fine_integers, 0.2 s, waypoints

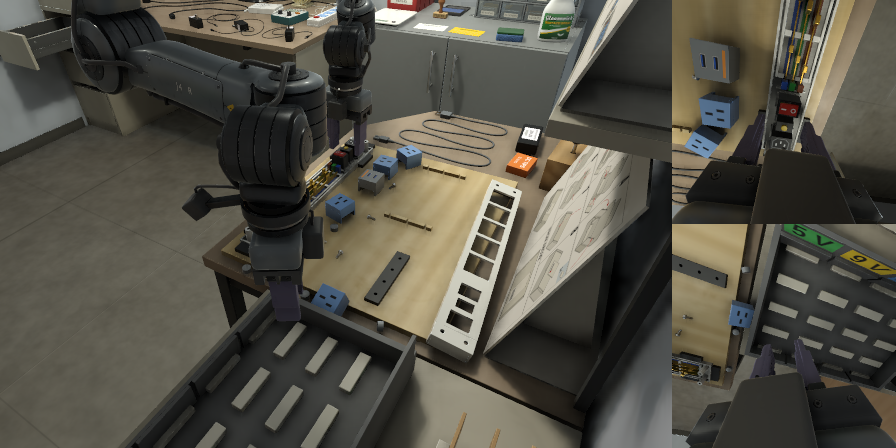R 350 -360 124, 0 0 -100, 50 -87 0, 31. L 162 107 58, 0 0 -100, -100 0 0, 52. Base. Camera 594 -638 531, -41 66 -63, 86 51 -3
34956,-36001,12410,-30312,-8129,-41,3095,16230,10699,5765,-22216,22169,8,5203,0,0,0

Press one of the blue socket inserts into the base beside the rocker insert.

34956,-35998,12401,-30312,-8129,-40,3095,17230,10597,7866,-22207,22155,35,5595,-18,11,1
